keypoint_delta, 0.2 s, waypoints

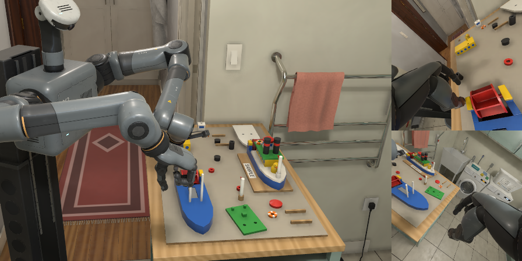R -26 560 881, -7 99 13, 97 4 25, 22, tips 17 20 123, 26 73 125, 6 44 75, -13 40 66. L -49 749 1317, 0 100 1, 40 1 -92, 19, tips 17 -22 124, 26 -71 125, 6 -44 75, -13 -40 66. Base. Camera 1711, 2 42 91, 100 -4 0

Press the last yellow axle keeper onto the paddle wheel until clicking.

R500500500504500501495499499t500500500i500499500m500500499r500500500 L502503499499500495495500503t500500500i500500500m500500499r500500500 B500500500
